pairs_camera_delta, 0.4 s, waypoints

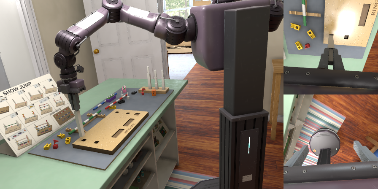R 464 -295 1462, 11 93 34, 98 -16 10, 110. L -283 53 1012, 11 93 34, 90 5 -43, 9. Base. Camera 1379, -11 -93 -34

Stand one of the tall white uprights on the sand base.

R: position x=+0 y=+0 z=+0 rotation rx=+0.0 ry=+0.0 rz=+0.1 | L: position x=+4 y=+9 z=+3 grip=-9 | base forward=+0 left=+0 turn_left=+0.0
